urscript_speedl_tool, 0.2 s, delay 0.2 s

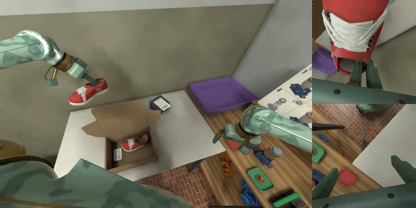R 335 503 206, 0 100 0, -94 0 33, 110. L -285 316 427, 37 88 30, -75 9 66, 10. Base. Camera 700, 0 74 68, 100 0 0

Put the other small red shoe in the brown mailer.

speedl(in_tool([0.000, 0.000, 0.000, 0.00, 0.00, 0.00]), a=5) # right
rq_move(0) # right
speedl(in_tool([-0.072, -0.234, 0.018, 0.34, -0.01, 0.54]), a=5) # left
rq_move(255) # left
set_base([0.000, 0.000, 0.00])
